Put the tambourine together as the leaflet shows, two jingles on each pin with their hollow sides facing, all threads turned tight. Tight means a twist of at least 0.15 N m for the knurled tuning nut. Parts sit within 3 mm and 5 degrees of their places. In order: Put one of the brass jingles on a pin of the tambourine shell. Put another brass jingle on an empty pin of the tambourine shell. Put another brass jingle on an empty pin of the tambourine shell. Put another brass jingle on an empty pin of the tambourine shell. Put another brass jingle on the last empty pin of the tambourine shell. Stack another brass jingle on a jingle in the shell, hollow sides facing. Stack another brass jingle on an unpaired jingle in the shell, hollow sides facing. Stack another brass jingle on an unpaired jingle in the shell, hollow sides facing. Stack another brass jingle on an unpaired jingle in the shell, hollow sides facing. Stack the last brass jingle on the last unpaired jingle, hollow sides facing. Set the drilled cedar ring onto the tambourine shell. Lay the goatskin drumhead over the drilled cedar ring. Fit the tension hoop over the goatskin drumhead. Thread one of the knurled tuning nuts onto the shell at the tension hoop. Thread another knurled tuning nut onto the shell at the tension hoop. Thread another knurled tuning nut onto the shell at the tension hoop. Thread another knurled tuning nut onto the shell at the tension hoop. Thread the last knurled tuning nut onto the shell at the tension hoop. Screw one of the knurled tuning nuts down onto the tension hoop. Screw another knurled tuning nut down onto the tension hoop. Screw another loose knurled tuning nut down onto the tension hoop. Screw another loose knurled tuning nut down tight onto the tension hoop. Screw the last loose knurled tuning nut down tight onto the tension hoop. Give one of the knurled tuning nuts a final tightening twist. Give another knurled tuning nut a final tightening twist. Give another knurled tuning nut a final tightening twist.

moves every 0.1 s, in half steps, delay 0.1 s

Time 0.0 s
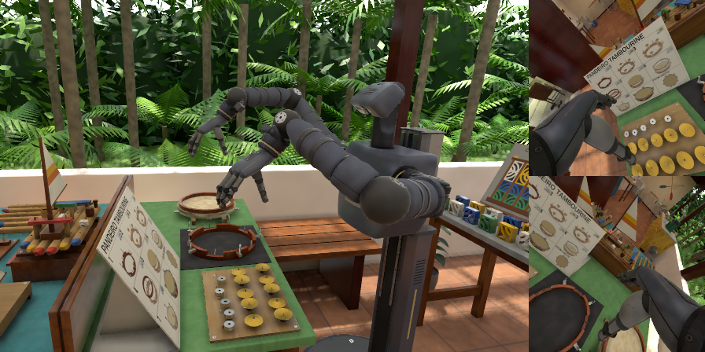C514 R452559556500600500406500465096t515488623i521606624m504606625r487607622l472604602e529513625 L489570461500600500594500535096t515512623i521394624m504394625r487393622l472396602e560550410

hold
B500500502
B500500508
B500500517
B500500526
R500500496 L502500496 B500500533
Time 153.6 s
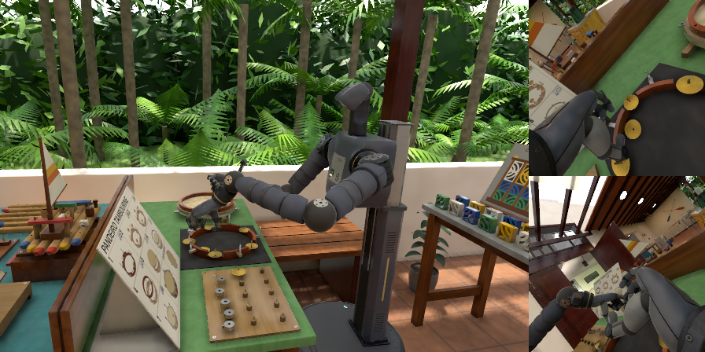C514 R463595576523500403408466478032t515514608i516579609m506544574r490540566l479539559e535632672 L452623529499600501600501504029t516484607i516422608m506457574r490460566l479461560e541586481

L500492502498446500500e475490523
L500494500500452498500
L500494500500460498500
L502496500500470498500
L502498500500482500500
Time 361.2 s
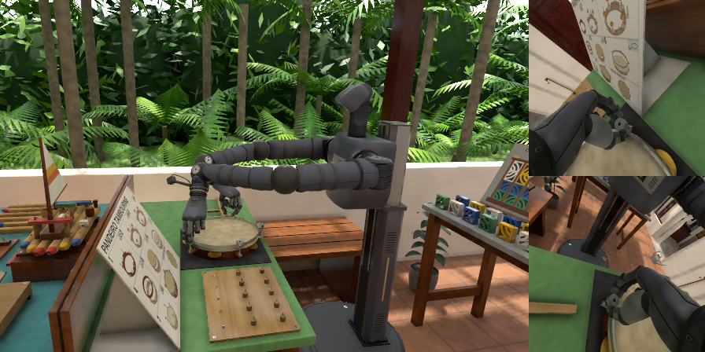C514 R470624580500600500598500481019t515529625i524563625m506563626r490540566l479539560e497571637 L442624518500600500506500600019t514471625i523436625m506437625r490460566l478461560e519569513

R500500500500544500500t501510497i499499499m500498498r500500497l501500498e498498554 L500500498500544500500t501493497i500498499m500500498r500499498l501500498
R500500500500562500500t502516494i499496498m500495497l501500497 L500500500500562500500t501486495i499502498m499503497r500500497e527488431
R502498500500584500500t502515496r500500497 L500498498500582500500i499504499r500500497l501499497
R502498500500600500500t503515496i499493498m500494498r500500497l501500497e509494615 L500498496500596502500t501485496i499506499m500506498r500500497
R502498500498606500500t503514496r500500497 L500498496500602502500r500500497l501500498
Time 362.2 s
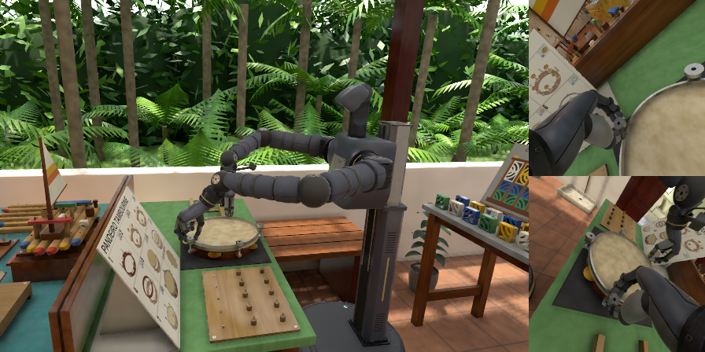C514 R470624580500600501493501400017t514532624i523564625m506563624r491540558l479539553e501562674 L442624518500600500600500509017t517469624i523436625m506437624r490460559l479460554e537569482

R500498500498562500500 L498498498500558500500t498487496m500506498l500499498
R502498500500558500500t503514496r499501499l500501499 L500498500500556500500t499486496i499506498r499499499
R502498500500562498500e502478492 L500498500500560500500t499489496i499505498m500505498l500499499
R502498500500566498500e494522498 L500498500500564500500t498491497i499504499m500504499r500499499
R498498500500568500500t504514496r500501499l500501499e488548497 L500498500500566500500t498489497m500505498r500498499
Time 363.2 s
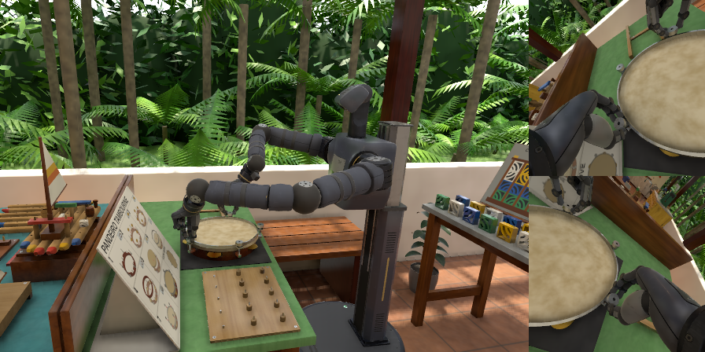C514 R470624580501600499400501492017t515531624i524564625m506562624r490542556l478542551e499556664 L442624518500600500556500417018t516469624i523436625m506437625r490457556l478458551e531576489

R500498498502576500500e495498430 Lt499491498i500503500m500503499
R502498500500550500500
R502498500500522500500e501490476 Li499503499
Lt499491497
Lt499489497i499505499m500506499
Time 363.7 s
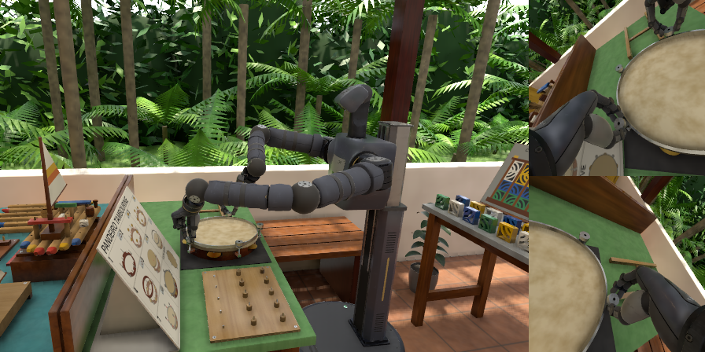C514 R470624580500600499408500540016t515532624i524564625m506562624r490542556l478542551e497555649 L442624518500600500555500417018t515469624i524436625m506436625r490457556l478458551e531576489

Lm500506498
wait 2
R502496500
L502498502
hold
L502498500
Lt501489497
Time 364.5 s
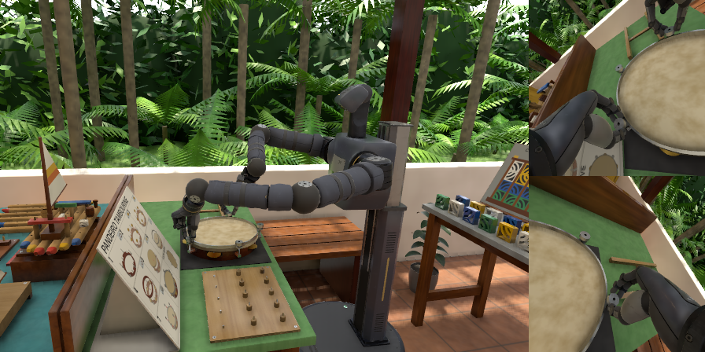C514 R470624580500600500408500540016t515532624i524564625m506562624r490542556l478542551e497555649 L442624518500600500555500417017t514469624i523437625m506437625r490457556l478458551e531576489

Rt502511497i499494498m500497499 Lt501491498i500503499m500504499
R500496500500498500500t501504499i500498499m500499499 L502498500500498500500t500497500i500501500m500501500
R500496500500492500500t500499500i500501500m500501500 L502498500500494500500t500501500i500499500m500499500
R500496500500482500500t500498500i500502500m500502500 L502498502500482500500t500502500i500498500m500498500
R502498502500470500500t500497500i500503500m500503500 L502498502500470500500t500503500i500497500m500497500
R502500502500450500500t500496500i500504500m500504500 L502500500500450500500t500504500i500496500m500496500e526484465
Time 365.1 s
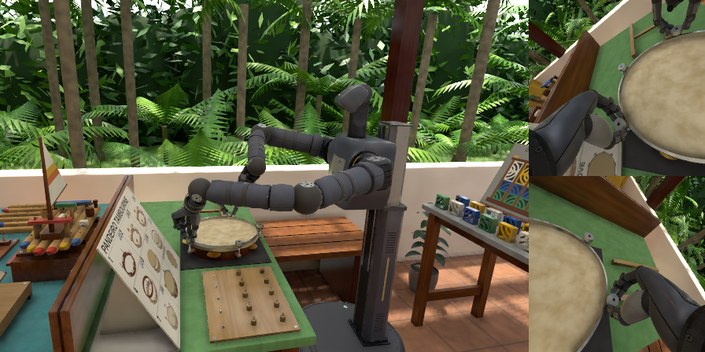C514 R470624580500600500405500531021t515529624i524566625m506564624r490542556l478542551e498554650 L442624518500600500563500422022t514472625i524435625m506435625r490457556l478458551e532576487

R502500500500432500500t500494500i500504500m500506500r500500503l500498504 L500500498500430500500t500506500i500495500m500495500r500502504l500502504
R500500502500422500500i500503500r500499504l500499503 L500498500500424500500i500496500r500501503l500501503
R500502502500420500500r500500505l501498506e513498571 L500498502500424500500r500502506l501502505
R500502502500420500500m500501500r500500504l500500503 L500500502500422500500t501501500r500501504l500500503
R502500500500420500500i500501501m500501501r500500503l500500503 L500500502502422500500r500500504l500500503
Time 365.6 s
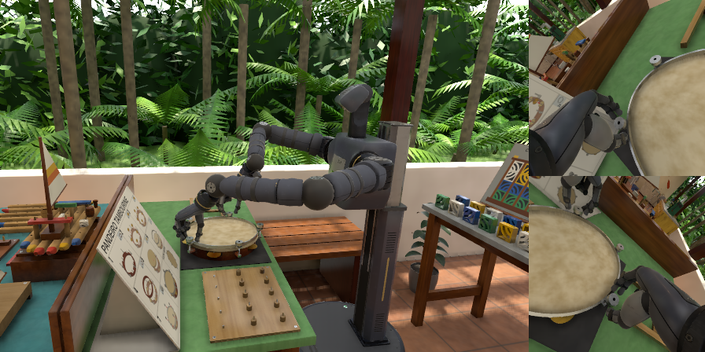C514 R470624580500600501406500465033t514523624i524570625m506571624r490542561l478540556e499554666 L442624518500600500597500476033t514478625i524429625m506429626r490459561l478460556e538569480

R500500500498420500500r500500502l500500502e514490543 L500498500502422500500r500500502l500500502
R500500502498426498500r500500502 L500498500500426500500r500500502
R500498502498432500500 L500498500500432502500r500500502l501500501
R498500500500434500500r500499501l501500501 L498500500500438500500r500500502l501500501
R498500500500436500500r500499501 L498500500500438500500r500501501
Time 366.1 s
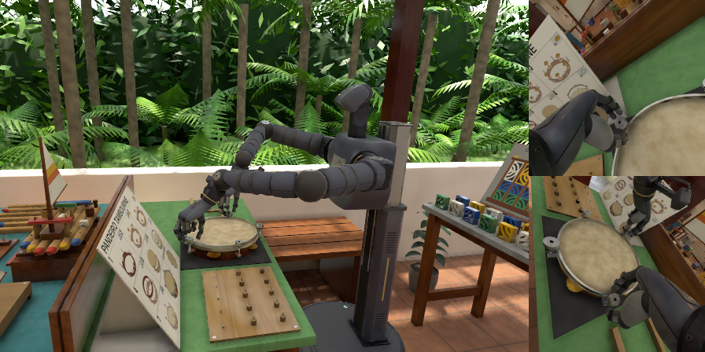C514 R470624581500600500451500413034t514523624i524571626m506572625r490542564l478540558e502553676 L443623518499600500591500542034t515478625i524429625m506429626r490459565l479460558e534565484

R500500500500434500500e494536498 L500502500500436500500r500501501l500501501
R500500502500432500500r500499501l500499501 L500502502500436500500
R500500500500426500500 L500500500500430498500
R500502500500416500500 L500500500500420498500e458504576
R500502500500406500500 L500500502498420500500
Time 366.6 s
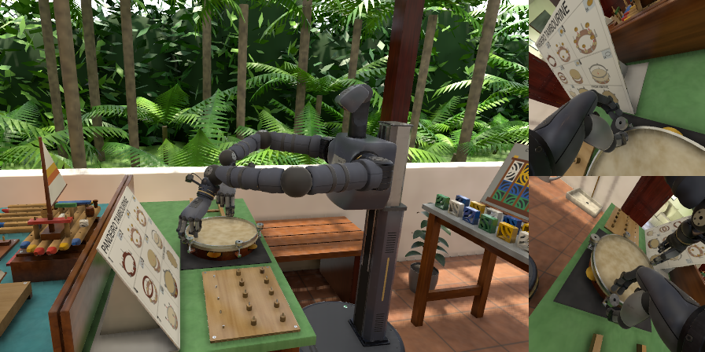C514 R470624581500600501514501401034t514523624i524571626m506572625r490540566l478539560e500564674 L442624518500600501547499588034t515478625i524429625m506429626r490460566l478461560e525566497

R500500498500400500500 L500500502498432500500
R502500498500396500500e487514399 L502500500500452500500
R502500498500396502500 L502500498500478500500
R500498498500406502500
R500498500502424500500 L500498500500500500500
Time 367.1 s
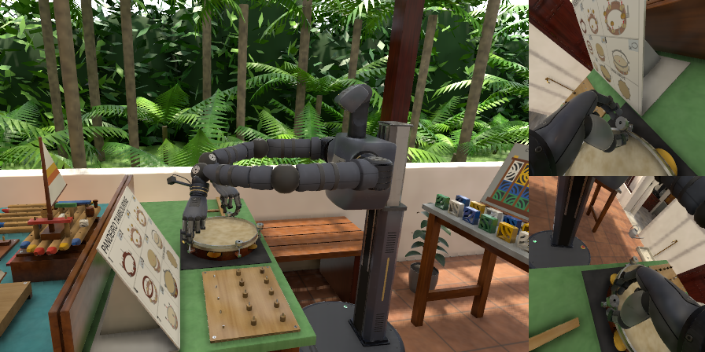C514 R470624580500600499588499453034t514523624i524571626m506572625r490540566l478539560e496571651 L442624518500600500504500600034t515478625i524429625m506429626r490460566l478461560e519569513

R500498502502448502500e505488440 L500498502
R500500502502476502500
hold
hold
hold
